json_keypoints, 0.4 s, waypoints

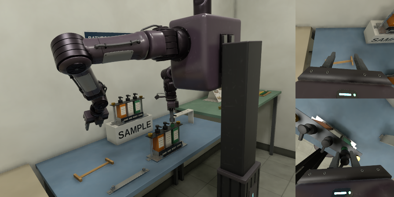R 359 -137 186, 0 0 -100, 64 -77 0, 31. L 506 314 245, 63 -9 -77, -14 -99 0, 60. Base. Camera -396 737 589, 72 -65 -22, -68 -73 -7
{"right": {"points": [359.4, -136.6, 306.0, 342.6, -117.2, 186.1, 375.4, -156.3, 186.0]}, "left": {"points": [429.6, 324.9, 337.0, 500.2, 275.0, 244.8, 511.4, 353.9, 245.0]}, "base": [0.0, 0.0, 0.000]}

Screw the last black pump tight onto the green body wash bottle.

{"right": {"points": [359.0, -137.6, 294.9, 344.6, -120.5, 175.0, 373.0, -154.3, 174.8]}, "left": {"points": [429.4, 324.8, 337.0, 500.1, 275.0, 244.8, 511.2, 353.9, 245.1]}, "base": [0.2, 0.3, 0.000]}
